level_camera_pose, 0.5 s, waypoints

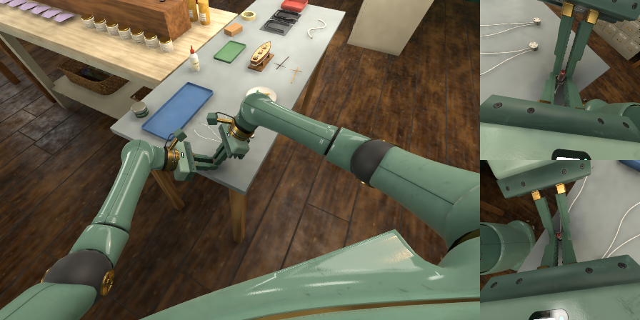R -69 553 376, -52 84 -15, -30 -1 96, 9. L -87 571 371, 80 54 26, 30 1 -95, 16. Camera 587, 0 83 56, 100 0 0
R483638344448584485470499596009 L478643343580554526530501405016

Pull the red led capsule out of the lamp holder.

R483636344447584485470499596000 L478643343580555525530501405000
